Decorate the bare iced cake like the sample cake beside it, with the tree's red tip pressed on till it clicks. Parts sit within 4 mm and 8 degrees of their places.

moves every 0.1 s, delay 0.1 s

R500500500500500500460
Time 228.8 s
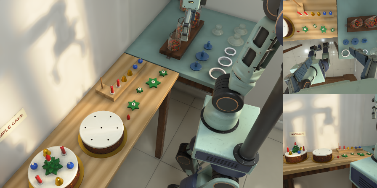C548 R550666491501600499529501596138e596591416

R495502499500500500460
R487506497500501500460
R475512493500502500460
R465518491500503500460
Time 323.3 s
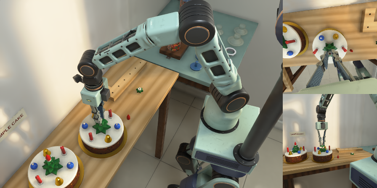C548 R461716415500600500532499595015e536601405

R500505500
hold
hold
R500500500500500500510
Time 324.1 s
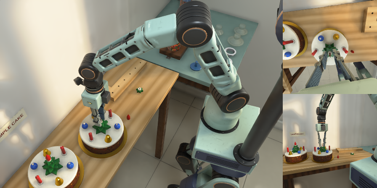C548 R461718415500600500532500595025e535601405

hold
R500491500
R500481500
R501467501
R503462505
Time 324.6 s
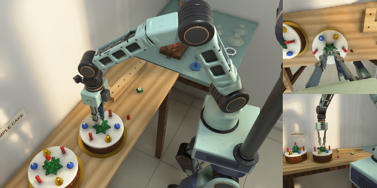C548 R461714415500600500532500595025e537600405

R512478520
R521498536500501500500e513493509
R525512543
R524517541500501500500
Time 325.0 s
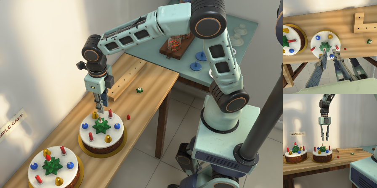C548 R466705423500600500532500595025e544596408

R525519541500502500500
R524519540500502500500
R524520540501502499500
R523521539501502499500
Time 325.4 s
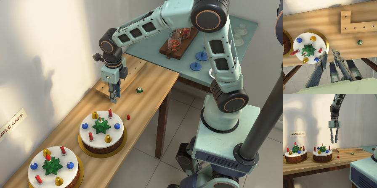C548 R477713441499600499534501594025e546595414

R523522540500502500500
R523522539500502500500
R524523539501502500500
R523524538501502500500
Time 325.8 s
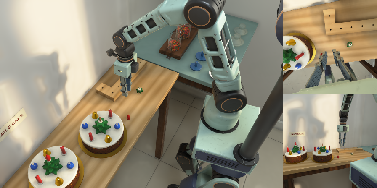C548 R487723459500600499537501593025e543597420

R521524536
R519523533501501500500
R516520527501502500500
R512516519
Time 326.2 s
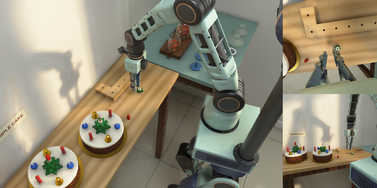C548 R496733475500600500539501592025e537601428

R508513513
R504509507
R501504503
hold
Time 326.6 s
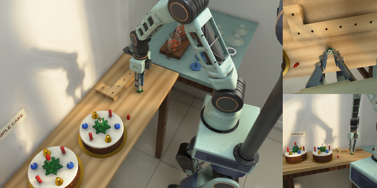C548 R500739481500600500540500592025e535603433

R500501500
hold
hold
hold
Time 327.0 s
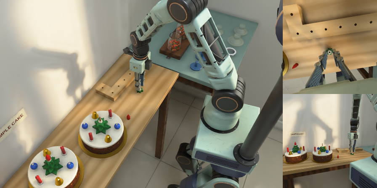C548 R500740481500600500540500592025e534603434

R500503500
R500507500
R500508500
R500506500
hold
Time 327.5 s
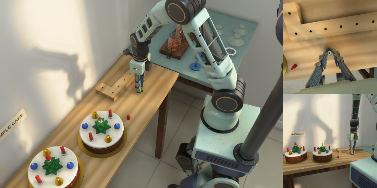C548 R500742481500600500540500592025e533604434

R500501500
R500500500500500500488
hold
hold
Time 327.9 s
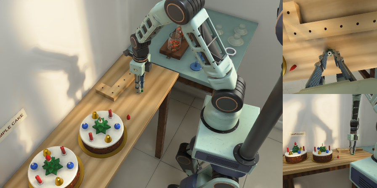C548 R500743481500600500540500592024e532605435

hold
hold
hold
R498492497500501500496
R496483492500502500500
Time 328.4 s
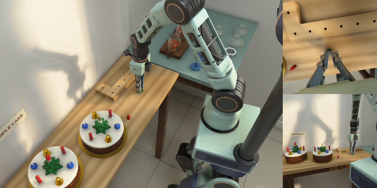C548 R500743481500600500540500592015e532605435

R490475482500503500500
R485472474e511489474
R481471468500503499500e512490473
R478472464500504499500
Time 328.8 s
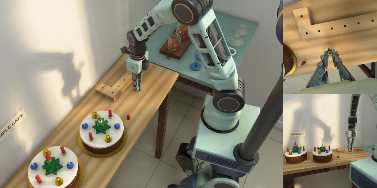C548 R496733474499600500543500590015e537600427

R477474463499504500500
R477476463499503500500
R477477462499504500500
R476478460500504500500
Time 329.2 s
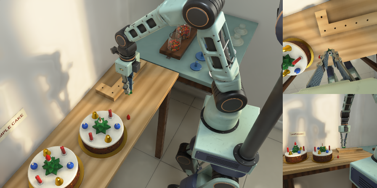C548 R487721458500600500548500588015e543597418

R476479461499504500500
R475480460499504500500
R475482459499503500500
R476484459500503500500
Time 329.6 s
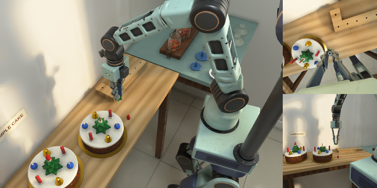C548 R476711441500600500554500584015e546596412

R477486462500503500500
R478489464499503501500
R481494469499503501500
R486498476e491505488
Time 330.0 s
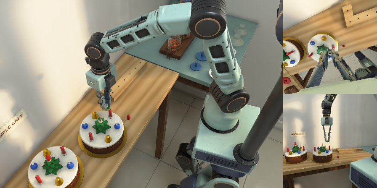C548 R466705423500600500558499582015e544597407

R491502484
R495505492
R498504498
R499502499
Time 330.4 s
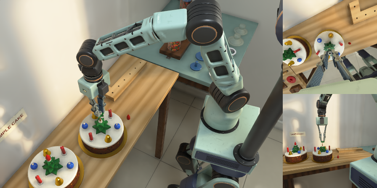C548 R462706416500600500559500581015e541599403

hold
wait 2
R500500500
R500501498
R499503498
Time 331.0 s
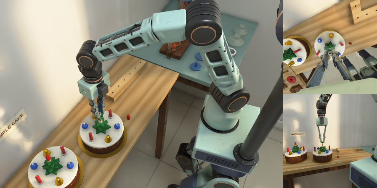C548 R461706415500600500559500581015e541599403

R499505499
R500505500
R501506500500501500500
R500506500
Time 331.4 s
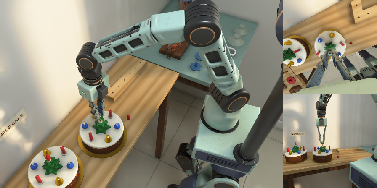C548 R461708415500600500559500581015e540599403

R500506500
R500506500
R500506500
R500505500
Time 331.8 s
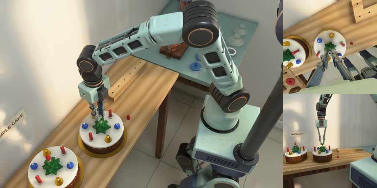C548 R461710415500600500560500580015e539600402

R500505500
R500505499
R500506499
R500505500
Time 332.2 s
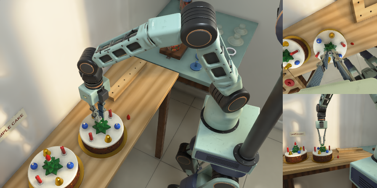C548 R461713415500600500560500580015e538600402

hold
R500501500
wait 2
R500501500500500500510
R500501500500500500509
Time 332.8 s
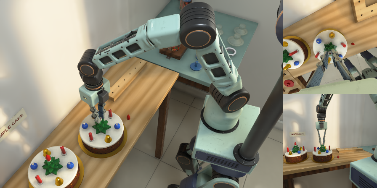C548 R461714415500600500560500580015e537601402

hold
hold
hold
hold
R500491500
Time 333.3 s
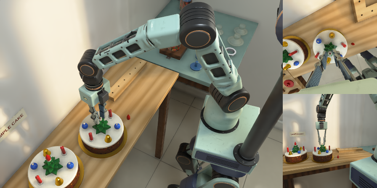C548 R461714415500600500560500580024e537601402

R501482501500500500503
R506473505500499500500
R513472511500498500500
R522488521500498500500
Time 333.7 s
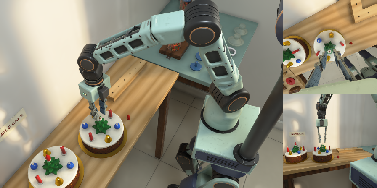C548 R462707416500600500559500581027e541599403

R530507528500498499500
R532521530500497499500
R530527527500497500500
R527532525500497500500
